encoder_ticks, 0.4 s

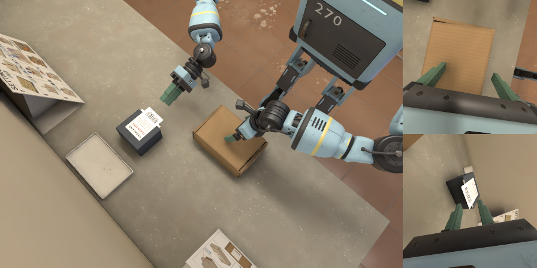R joints 41 50 -58 102 -22 -43 -1, 568 -288 109, 94 3 -34, 35 -7 94, 35. L joints 77 19 -89 92 66 -58 -14, 452 -39 88, 12 -42 -90, -99 -6 -11, 106. Torso joints 497. Base. Camera 847 171 1039, -28 -28 -92, -72 69 1
2512,2612,1385,3208,1796,1560,2041,35,2926,2265,1037,3091,2795,1388,1884,106,497,0,0,2048

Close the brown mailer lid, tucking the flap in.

2523,2615,1376,3192,1787,1580,2020,35,2914,2260,1033,3074,2797,1397,1873,106,497,0,0,2048
